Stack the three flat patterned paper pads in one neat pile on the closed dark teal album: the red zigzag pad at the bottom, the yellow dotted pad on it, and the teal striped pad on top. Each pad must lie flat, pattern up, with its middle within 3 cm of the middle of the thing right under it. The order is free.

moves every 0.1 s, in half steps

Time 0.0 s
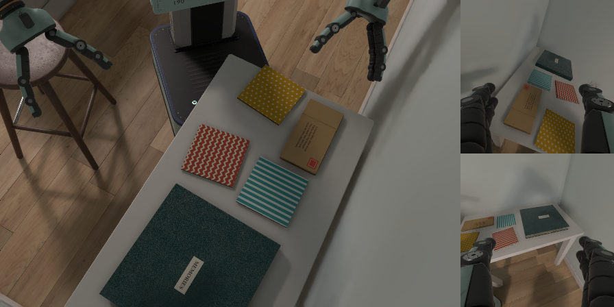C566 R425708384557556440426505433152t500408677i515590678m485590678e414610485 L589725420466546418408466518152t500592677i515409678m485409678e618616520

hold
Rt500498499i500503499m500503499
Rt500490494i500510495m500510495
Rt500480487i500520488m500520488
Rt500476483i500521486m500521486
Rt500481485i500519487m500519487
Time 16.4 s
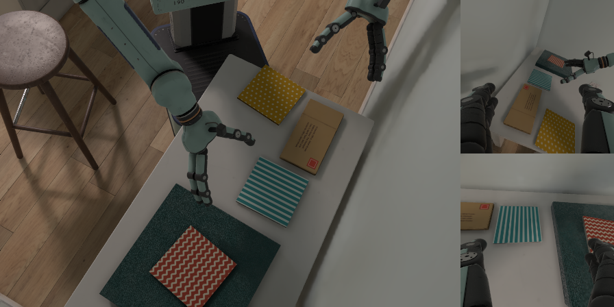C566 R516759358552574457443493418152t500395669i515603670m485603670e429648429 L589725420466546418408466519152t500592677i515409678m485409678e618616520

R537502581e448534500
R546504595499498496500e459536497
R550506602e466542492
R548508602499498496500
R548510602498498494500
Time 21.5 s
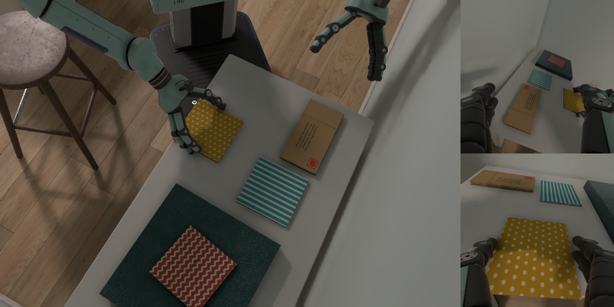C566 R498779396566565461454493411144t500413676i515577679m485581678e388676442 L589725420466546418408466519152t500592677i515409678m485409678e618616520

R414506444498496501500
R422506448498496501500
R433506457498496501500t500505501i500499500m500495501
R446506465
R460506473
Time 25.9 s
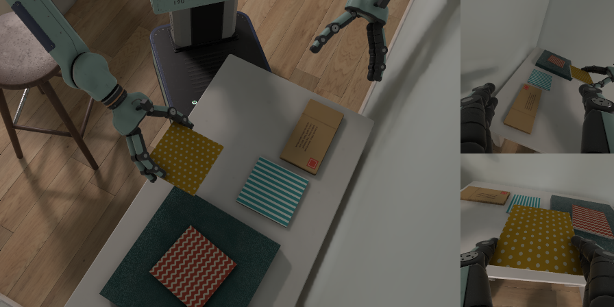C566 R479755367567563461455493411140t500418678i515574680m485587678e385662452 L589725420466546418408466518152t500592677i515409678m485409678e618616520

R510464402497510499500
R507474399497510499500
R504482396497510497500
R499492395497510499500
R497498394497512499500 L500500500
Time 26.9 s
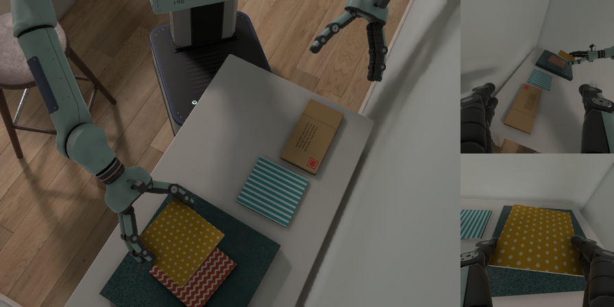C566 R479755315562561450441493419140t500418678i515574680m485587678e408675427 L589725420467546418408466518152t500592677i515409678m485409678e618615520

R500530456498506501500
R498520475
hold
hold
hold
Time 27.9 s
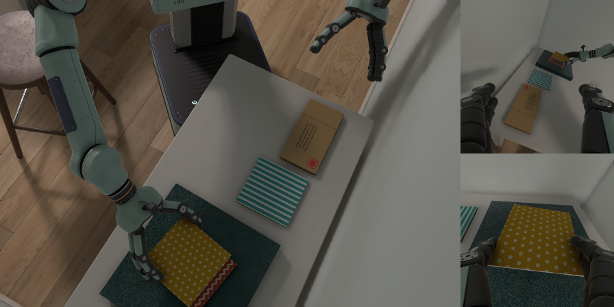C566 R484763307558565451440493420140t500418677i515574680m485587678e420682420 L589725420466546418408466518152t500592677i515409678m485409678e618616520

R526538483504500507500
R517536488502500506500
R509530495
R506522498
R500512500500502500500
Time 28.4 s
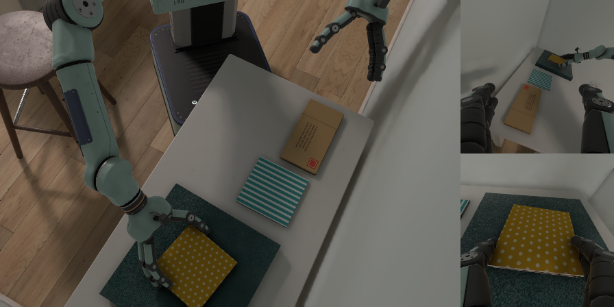C566 R488771305556568453441493420140t500417677i515574680m485587678e428688416 L589725420466546418408466518152t500592677i515409678m485409678e618616520

hold
hold
R500506500t500515504i500488502m500484505
R500504500499500503500t500505502i500496501m500494502
Rt500499500i500501500m500500501
Rm500500501
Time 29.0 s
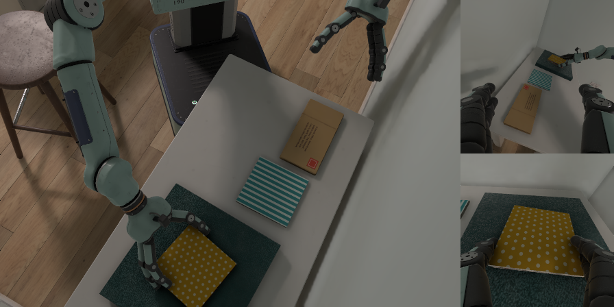C566 R488771304556568453440494420143t500416677i515574680m485590677e429688416 L589725420466546418408466518152t500592677i515409678m485409678e618616520

Rt500499500i500502500m500499501
Rt500499500i500502500m500499501
Rt500497500i500504500m500501500
Rt500493500i500510500m500505498
Rt500492499i500512499m500506497
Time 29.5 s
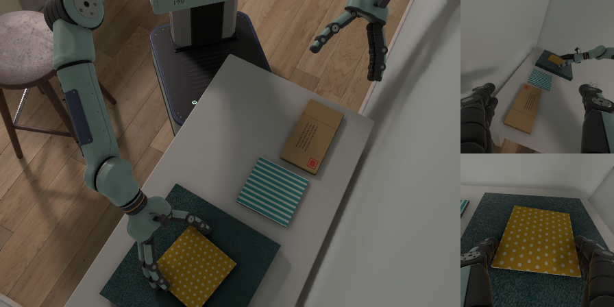C566 R488771304556568452440493420152t500411677i515583680m485593677e428688416 L589725420466546418408466518152t500592677i515409678m485409678e618616520

Rt500493499i500511498m500504498
Rt500494498m500501500
R500502500t500495498m500498501
Rt500496497m500497501
Rt500498498i500501499m500497501
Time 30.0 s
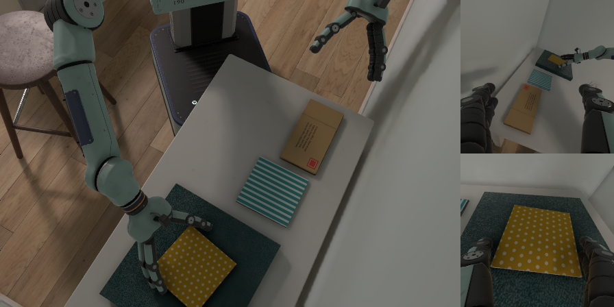C566 R488771304556568452440493420152t500403674i515591678m485593677e429688416 L589725420466546418408466518152t500592677i515409678m485409678e618616520

Rt500500499
Rt500501500
Rt500502501
Rt500503501
R501488502
R504464505500498500500t500504501
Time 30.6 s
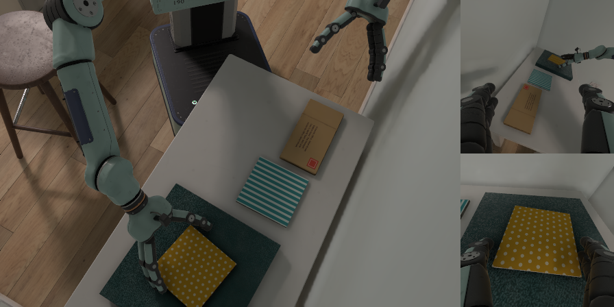C566 R488770305556568453440493420152t500406675i515592677m485592677e428687416 L589725420466546418408466518152t500592677i515409678m485409678e618616520

R516444518t500502501
R533436538500496500500t500500501
R552442557499494498500
R563454572499490498500
R571472582499490498500
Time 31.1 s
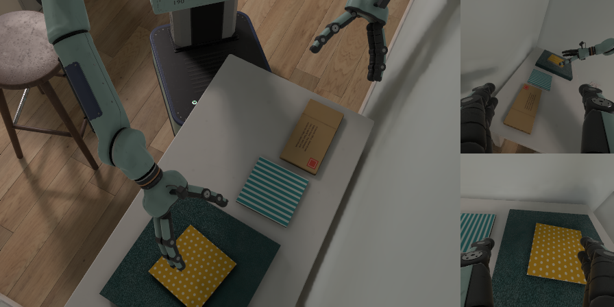C566 R500756318559567455445493417152t500406676i515592677m485592677e425670421 L589725420466546418408466519152t500592677i515409678m485409678e618616520

R574486585499490498500
R576500585499490498500
R576508585499490498500
R576518585499488498500
R573526581499490498500
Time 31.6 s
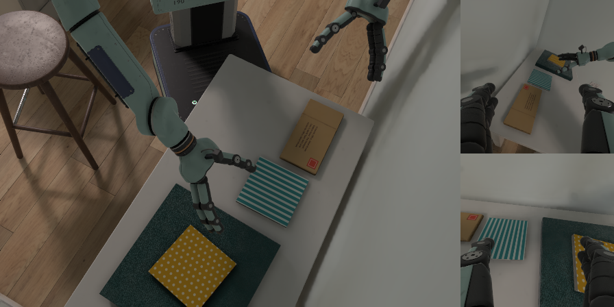C566 R520757340563566459452492413152t500406676i515592677m485592677e426662423 L589725420466546418408466518152t500592677i515409678m485409678e618616520

R570538578499490498500
R564546574499490498500
R554548562501492497500
R540546546501494497500
R524536528
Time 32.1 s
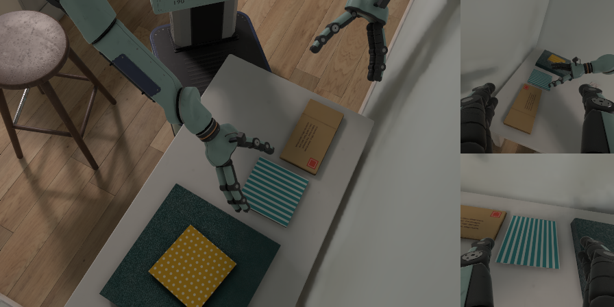C566 R534769356567565463458493410152t500406676i515592677m485592677e430667420 L589725420466546418408466518152t500592677i515409678m485409678e618616520

R511522515
R504508505
hold
hold
hold
R508522498
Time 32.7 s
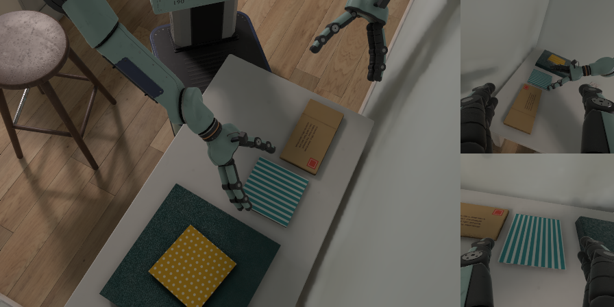C566 R535771357567565463458493410152t500406676i515592677m485592677e430670419 L589725420466546418408466518152t500592677i515409678m485409678e618616520

R513542494
R513544494
R506530494
R507516489
R511508482
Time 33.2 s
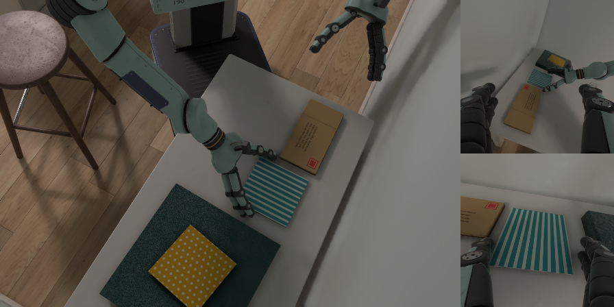C566 R538780355567564464458493410152t500406676i515592677m485592677e432678417 L589725420466546418408466518152t500592677i515409678m485409678e618616520

R526504477
R538502475
R541500476498500501500
R534500483t500502500
R518500492t500503501
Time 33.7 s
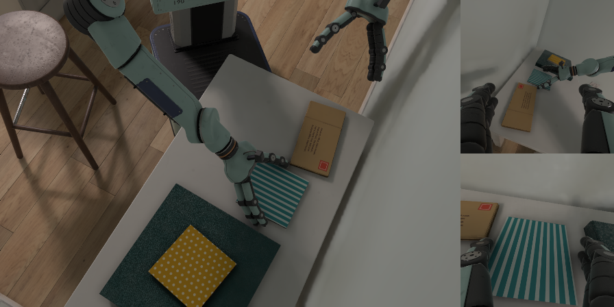C566 R546780350568565464458493409152t500406675i515592677m485592677e441680414 L589725420466546418408466518152t500592677i515409678m485409678e618616520

hold
R499502498
R499502498
hold
R500502500t500507501i500498501m500498501
R500504500t500510501i500495501m500495501
R499506498i500493501m500491501
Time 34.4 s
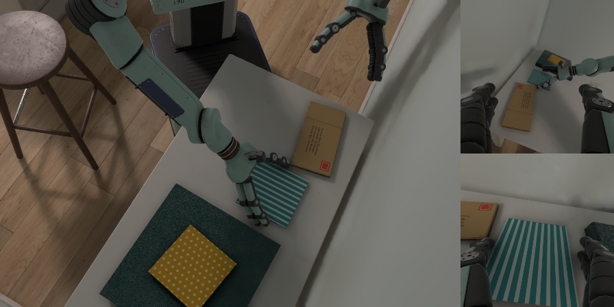C566 R547780350568564464458494409152t500409675i515590678m485590678e442680414 L589725420466546418408466518152t500592677i515409678m485409678e618616520

Rt500502501i500494500m500494500
Rt500500502i500495500m500495500
Ri500495500m500494501
R492506507t500505502i500499501m500498501
R478506516t500507502i500499501m500497502
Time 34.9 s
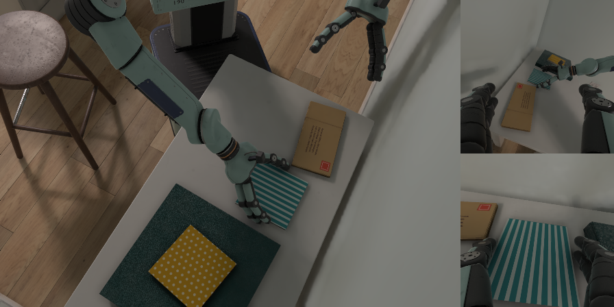C566 R546780350568564464458494410149t500410677i515581678m485583678e441680414 L589725420466546418408466518152t500592677i515409678m485409678e618616520

R459506524
R444508529m500497501
R431508535
R419508541m500496501
R410508546
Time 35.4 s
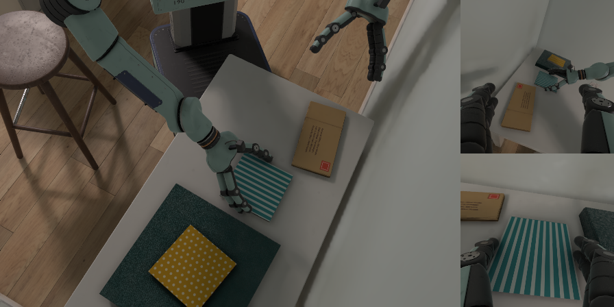C566 R532779357568564463457494410145t500414677i515581679m485583679e426678418 L589725420466546418408466519152t500592677i515409678m485409678e618616520

R405508550t500503501
R405508552
R405508552
R405508552
R405508550
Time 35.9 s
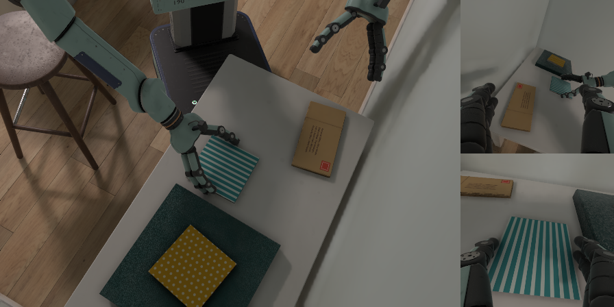C566 R508779370568564463457494410145t500414678i515581679m485583679e403677430 L589725420466546418408466519152t500592677i515409678m485409678e618616520

R405508550
R407508549
R414508545
R424508539
R437508533
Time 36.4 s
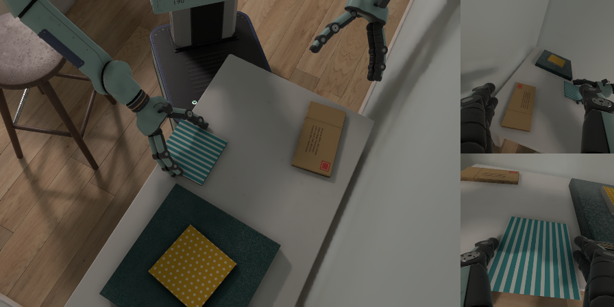C566 R486779382568564463457494410145t500414678i515581679m485583679e384677446 L589725420466546418408466519152t500592677i515409678m485409678e618616520

R450508527
R466508519
R482508510
hold
hold
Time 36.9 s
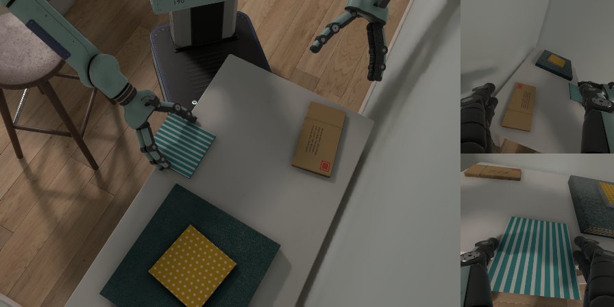C566 R480779386568564464457494410145t500414678i515581679m485583679e378678453 L589725420466546418408466518152t500592677i515409678m485409678e618616520

R496506501t500502500m500497500
R496504501t500501500m500499500
Rt500499500m500501500
R496504501i500501500
R491502505t500499500i500502500m500501500
R484504509t500498500i500502500m500501500
R471506516t500496500i500503500m500503500
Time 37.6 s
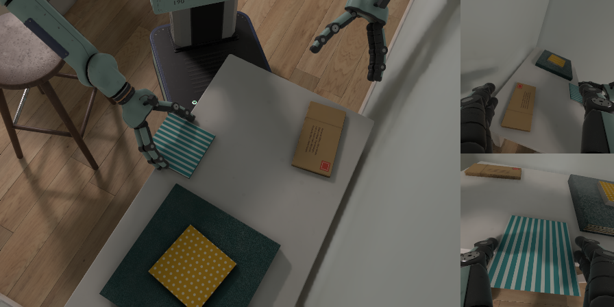C566 R478779387567564464457494410149t500412677i515583679m485585678e378678454 L589725420466546418408466518152t500592677i515409678m485409678e618616520

R463510521498500501500t500493499i500508499m500507499
R470520516t500493498i500509498m500508499
R485526507t500493497m500506499
R498518501t500499499i500503499m500502500
Ri500502499
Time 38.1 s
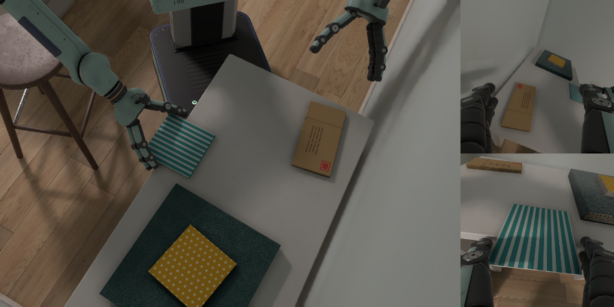C566 R472784390567564463457493410152t500403675i515592677m485594677e373682459 L589725420466546418408466518152t500592677i515409678m485409678e618616520

Rt500502500m500499500
hold
Rt500501500
R501500502t500506502i500496501m500494501
R501500504t500509502i500492501m500490501
Rt500511501i500490501m500489501
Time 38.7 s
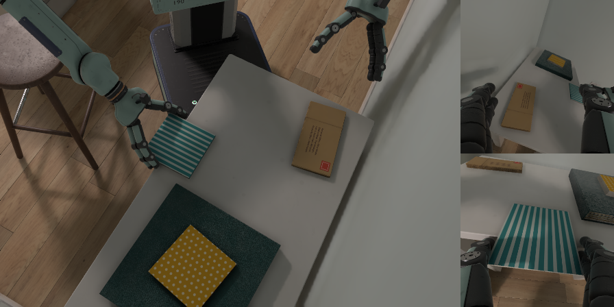C566 R473784390567564463457493410152t500410676i515589678m485588678e374682459 L589725420466546418408466518152t500592677i515409678m485409678e618616520

Rt500501500i500490500m500501500
Rt500497500i500495500
Ri500495500
Rt500505502i500497501m500494502
Rt500516505i500491503m500486504
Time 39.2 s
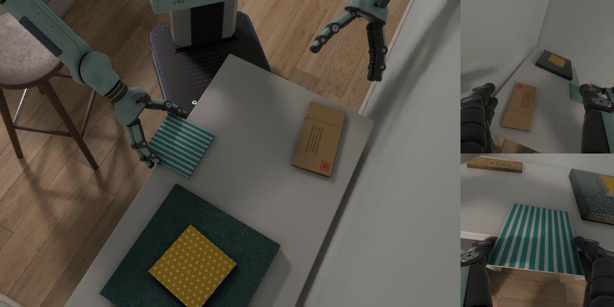C566 R473784390567564463457493410149t500411677i515578678m485588678e373682459 L589725420466546418408466518152t500592677i515409678m485409678e618616520

Rt500524506i500484503m500480505
Rt500525505i500483503m500479505
R501490497m500478505
R506468494i500485502m500478505
R515446487m500477505
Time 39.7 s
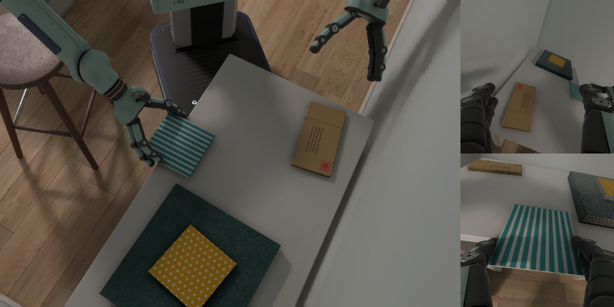C566 R473779389567564463457493410140t500417678i515574680m485586678e374679459 L589725420466546418408466518152t500592677i515409678m485409678e618616520

R521430474500502500500
R522424459499504498500
R523426440499504498500
R522434426497506499500
R518442414497506497500
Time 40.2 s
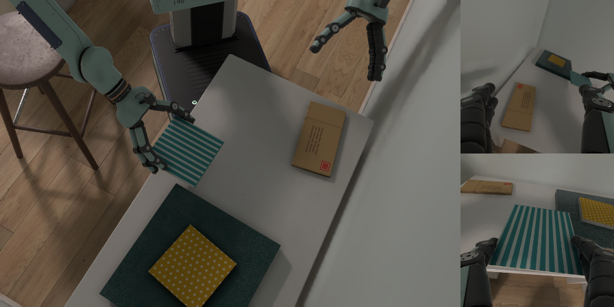C566 R479761375566563460454493412140t500417678i515574680m485586677e382665454 L589725420466546418408466518152t500592677i515409678m485409678e618616520

R514452407497506497500
R508462403497508499500
R505470399497508499500
R501476399499508498500
R498482396499510498500e531526458
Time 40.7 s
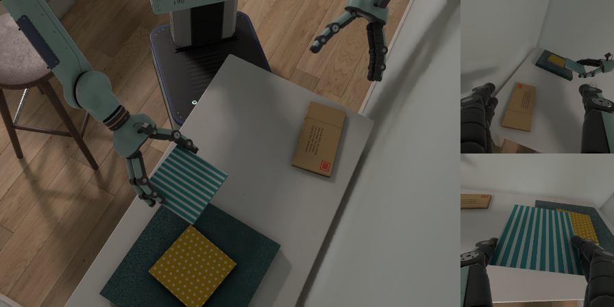C566 R480753348565562456448493415140t500417678i515574680m485586677e391664444 L589725420466546418408466518152t500592677i515409678m485409678e618616520

R496488396497510499500m500476506e533530458
R494494397497510499500e536532457
R494500397497510499500e543536452
R495508401497508499500e547542451
R494516411497508499500e545544456
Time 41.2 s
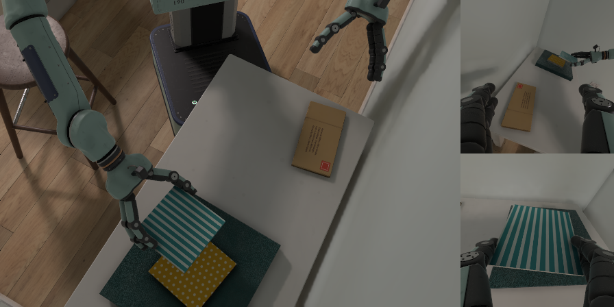C566 R479753321563561451442493418140t500417678i515574680m485586677e402674432 L589725420467546418408466518152t500592677i515409678m485409678e618615520

R497520425e541544464
R498522442496506501500e534540470
R500518462e522526484
Re508512493
hold
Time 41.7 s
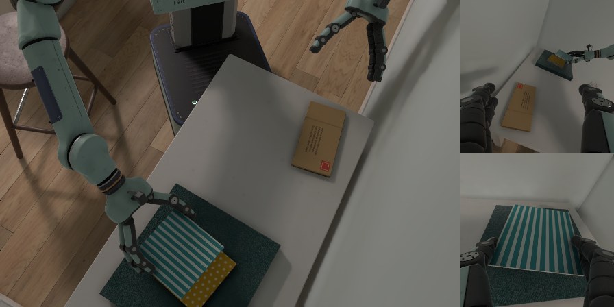C566 R479757311561560448440492420140t500417678i515574680m485586677e410682425 L589725420466546418408466518152t500592677i515409678m485409678e618616520

R498498501500502500500
hold
R500500500t500520504i500486501m500475506
R502502499
R512508492501500504500
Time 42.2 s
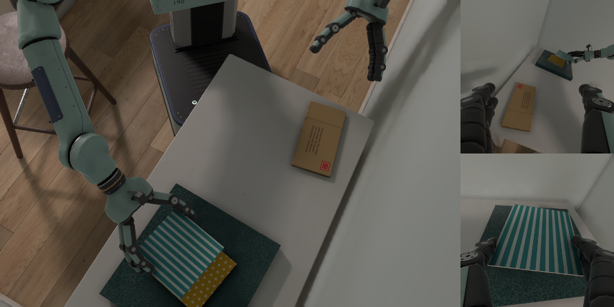C566 R479757310560560448439492421140t500417677i515574679m485586677e410682425 L589725420466546418408466518152t500592677i515409678m485409678e618616520

R526518483504500505500
R535530478506500506500
R533540479504500507500
R526540483504500505500
R518538490503502503500
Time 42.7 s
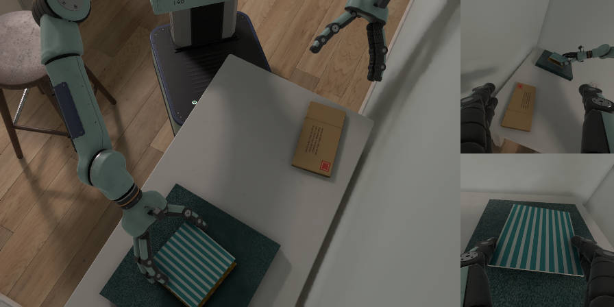C566 R486766305558566451440493420140t500417677i515574679m485586677e421687419 L589725420466546418408466518152t500592677i515409678m485409678e618616520

R508532493501502504500
R504524499
R500512500
hold
hold
Rt500515504i500489502m500480505
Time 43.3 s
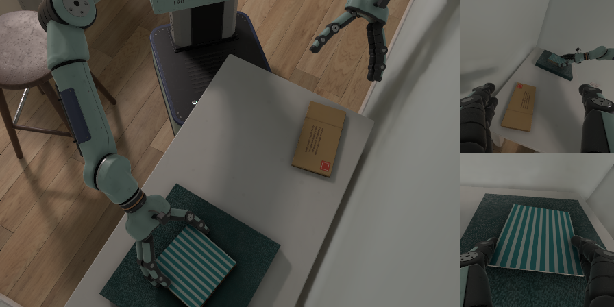C566 R487770305556567451440492421140t500417677i515574679m485586677e424690418 L589725420466546418408466518152t500592677i515409678m485409678e618616520

R500502500t500505501i500496500m500493502
Rt500499500i500501500m500500501
R500500500m500500501
Rt500500501m500500501
Ri500502500
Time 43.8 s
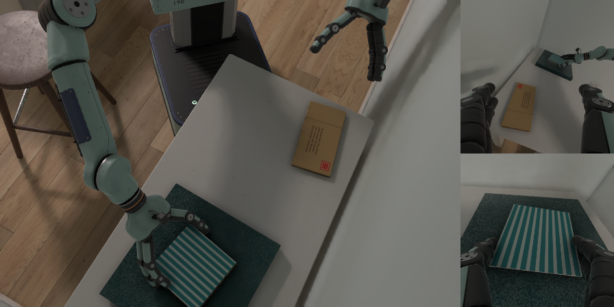C566 R487771305556567451440492420145t500415677i515575679m485589677e424690417 L589725420466546418408466518152t500592677i515409678m485409678e618616520

Rt500498500i500503500m500502500
Rt500497501i500510500m500505499
Rt500493499i500511500m500507498
Rt500494499i500511499m500503499
Ri500506498m500499500
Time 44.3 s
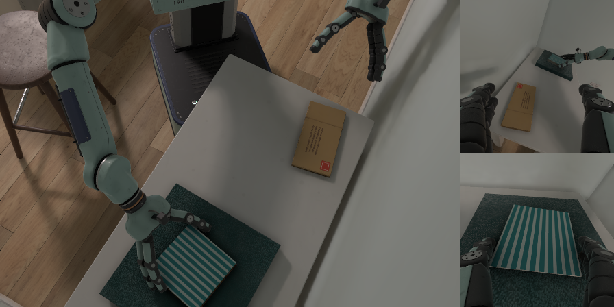C566 R487770305556567451440492421152t500407676i515590678m485595676e424690417 L589725420466546418408466518152t500592677i515409678m485409678e618616520

hold
Ri500502499m500498501
hold
hold
R499476503
R496452506
